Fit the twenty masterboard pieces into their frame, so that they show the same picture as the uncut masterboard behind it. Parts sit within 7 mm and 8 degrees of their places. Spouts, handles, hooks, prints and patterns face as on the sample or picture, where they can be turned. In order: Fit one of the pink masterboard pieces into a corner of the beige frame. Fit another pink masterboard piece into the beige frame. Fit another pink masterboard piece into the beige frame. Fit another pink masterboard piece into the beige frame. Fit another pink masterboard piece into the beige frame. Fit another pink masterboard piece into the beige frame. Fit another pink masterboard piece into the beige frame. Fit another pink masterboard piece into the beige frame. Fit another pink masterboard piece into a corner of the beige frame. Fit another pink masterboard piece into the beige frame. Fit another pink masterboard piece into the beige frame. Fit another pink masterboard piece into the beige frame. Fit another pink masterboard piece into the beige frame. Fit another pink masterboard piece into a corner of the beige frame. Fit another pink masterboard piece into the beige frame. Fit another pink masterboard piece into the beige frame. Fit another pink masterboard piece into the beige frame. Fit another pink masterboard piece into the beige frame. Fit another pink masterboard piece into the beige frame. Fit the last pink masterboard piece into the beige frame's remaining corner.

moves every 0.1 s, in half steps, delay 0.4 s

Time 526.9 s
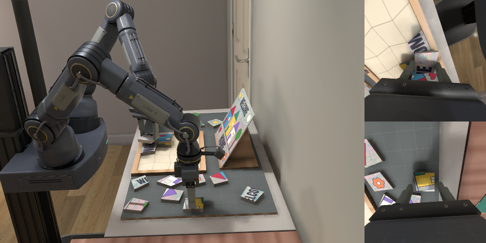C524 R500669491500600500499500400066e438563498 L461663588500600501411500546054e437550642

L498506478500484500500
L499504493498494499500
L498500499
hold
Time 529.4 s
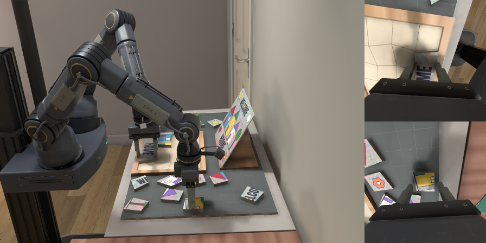C524 R500669491500600500499500400066e438563498 L460671567500600501400500498054e441556617

hold
hold
L498490503
L502482505
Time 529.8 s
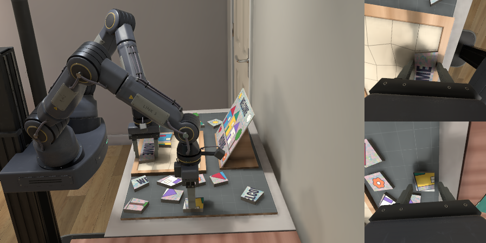C524 R500669491500600500499500400066e438563498 L460671566500600501400500497062e441556617

L511472517500498500500
L524468531500494500506
L544472552498490499500
L561482571500486500500
L572490581500484500500
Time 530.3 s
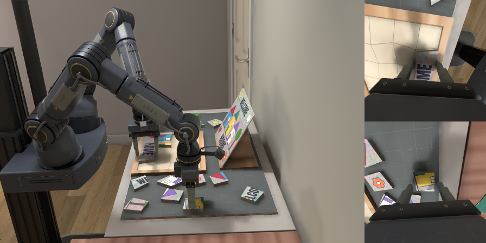C524 R500669491500600500499500400066e438563498 L461669567500600501400500497062e440555618

L576496586500484500500
L577498588500482500500
L576498586500482500500
L574500585501484498500
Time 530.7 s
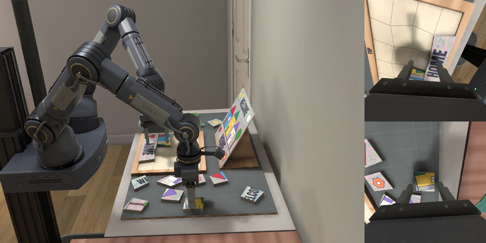C524 R500669491500600500499500400066e438563498 L472663580500600500401500488067e440553628

L577500588501484498500
L577498588500482500500
L577498588500482500500
L574500585501484498500
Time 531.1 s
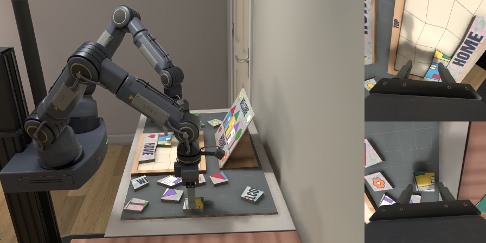C524 R500669491500600500499500400066e438563498 L489663598499600500403499476068e443555639

L577500588501482498500
L574506585500482500500
L570512580500484500500
L561516571501486498500
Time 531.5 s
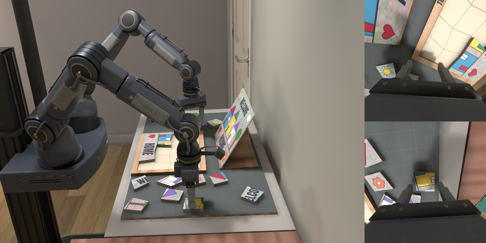C524 R500669491500600500499500400066e438563498 L506663617499600500407499463068e448560647

L546516553501490498500
L527514533501494498500
L512510516
L503504506
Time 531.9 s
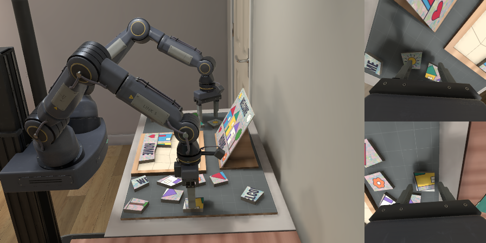C524 R500669491500600500499500400066e437563498 L523665635499600500413499451068e454570652

hold
hold
hold
hold
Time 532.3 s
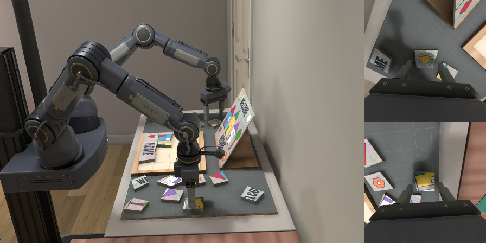C524 R500669491500600500499500400066e437563498 L528668642500600500414500448068e458576654

L498498499
hold
L498498499
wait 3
R499504502
R501512503
R499516502499500502500
R497514501
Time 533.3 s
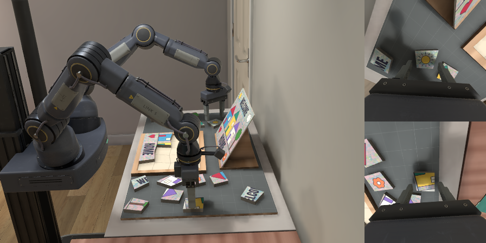C524 R500669491500600500499500400066e437563498 L529668641500600501414500448068e458576654

R500508500
R498504499
R497502501
hold
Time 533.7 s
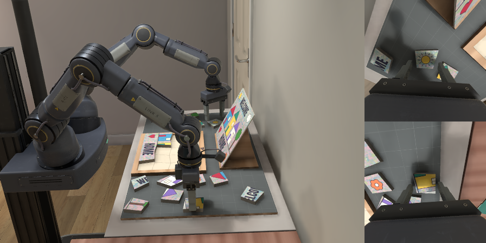C524 R500672491499600500499500400066e439564498 L529668641500600501414500448068e458576654

hold
R499498502500500500497
hold
hold
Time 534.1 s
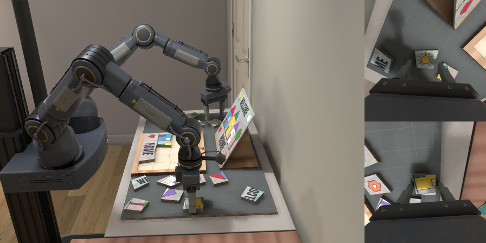C524 R501673491500600500499500400066e440565498 L529668641500600501414500448068e458576654

hold
R497498501500500500497
hold
R498498499501500498497
hold
R497498501500500500497
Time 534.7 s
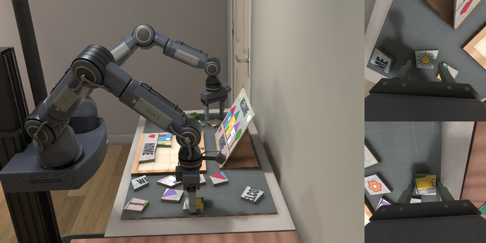C524 R501673491499600500499500400060e440565498 L529668642500600501414500448068e458576654

hold
R499498502500500500497
hold
hold
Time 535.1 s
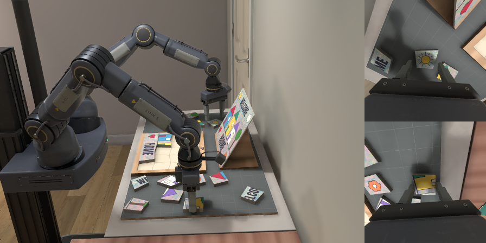C524 R501673491500600500499500400056e439565498 L529668641500600501414500448068e458576654

R497488501
R496476503
R496466511500494500500
R491460525500488500500
R482464554500474500500
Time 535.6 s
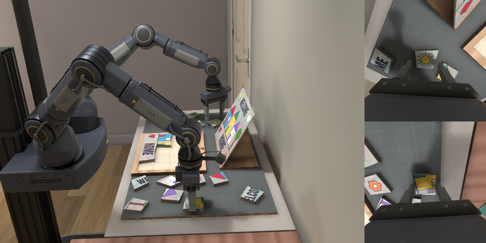C524 R501673491500600500499500400055e440565498 L529668641500600501414500448068e458576654

R474472584500460500500
R468482603500450500500
R465492613500446500500
R464498619500442500500
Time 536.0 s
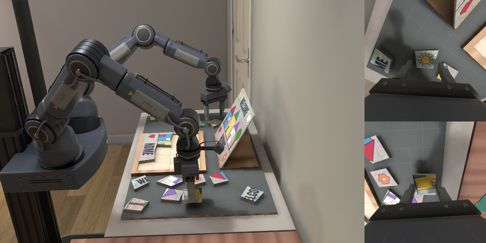C524 R499665495500600500506500400055e437561499 L529668641500600501414500448068e458576654

R462498618500442500500
R463498617500444500500
R463498617502444501500
R463498621502442501500
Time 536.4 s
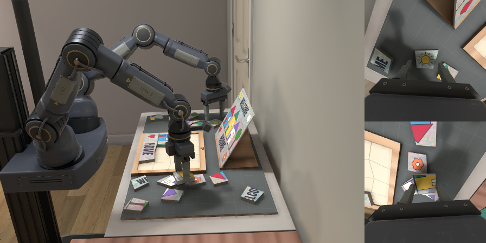C524 R493663518500600500543500410055e433555505 L529668642500600501414500448068e458576654

R462498618500442500500
R463502617500444500500
R465506609503446499500
R469510597502452501500
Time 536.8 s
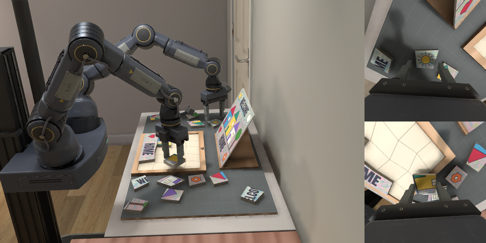C524 R485663544499600500577501437055e434553512 L529668642500600501414500448068e458576654

R475510573500466500500
R484510546500478500500
R493506521503490499500
R497502505503496499500
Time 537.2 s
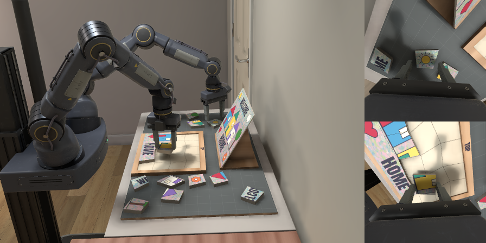C524 R477664569500600500597500475055e439554522 L529668642500600501414500448068e458576654

R497500501
Re507506495
hold
hold
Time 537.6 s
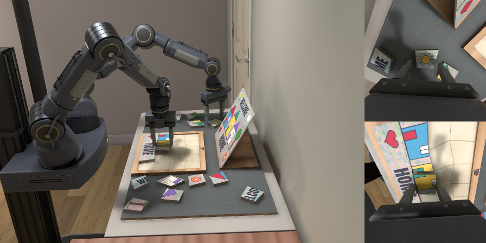C524 R475666578500600500599500489055e442556528 L529668642500600501414500448068e458576654

hold
hold
hold
R499498497
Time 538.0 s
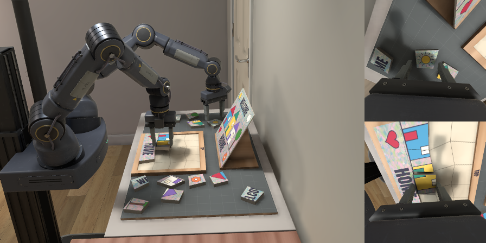C524 R475666578500600501599500489055e443556527 L529668642500600501414500448068e458576654

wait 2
R498500499
hold
R496502500
R495506502497502501500
R496512503
R497514501500500500500
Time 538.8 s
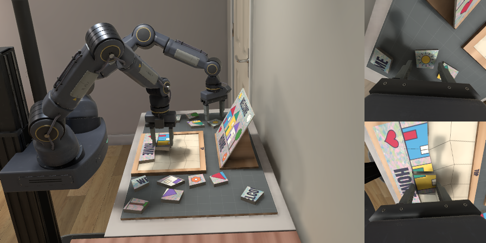C524 R475666578500600501599500489055e443556527 L529668642500600501414500448068e458576654

R497512501
R496508503
R495504504
R496502503
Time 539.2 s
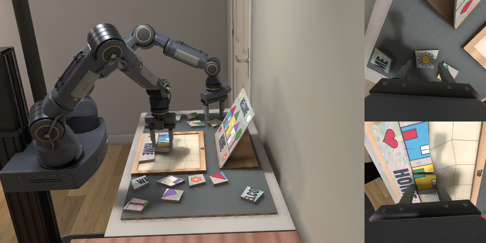C524 R474668578499600499599501488055e444557528 L529668642500600501414500448068e458576654

R496500503500500500508
R497500501
hold
hold
